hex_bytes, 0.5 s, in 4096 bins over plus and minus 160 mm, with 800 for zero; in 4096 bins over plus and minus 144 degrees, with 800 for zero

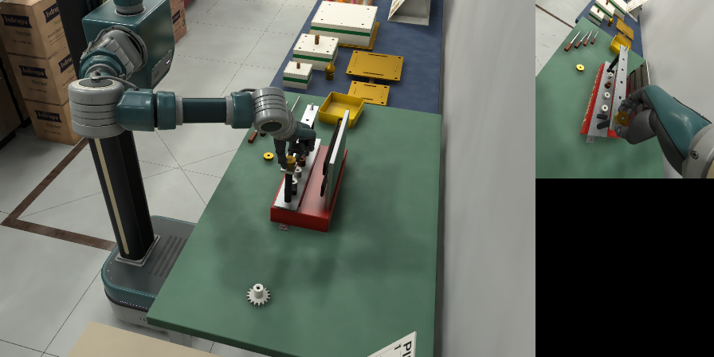R 55 721 920, 2 100 -1, 55 0 83, 23, tips 16 28 124, 24 66 126, 6 66 125, -10 40 65, -21 39 59. Base. Camera 918, 0 65 76, 100 -1 0

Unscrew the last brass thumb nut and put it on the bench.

7EF7F37F77FE7FE4C2EDC80C84F7DE7F77D77FA7FF7D47F48017FF7CD8068017D9800800800
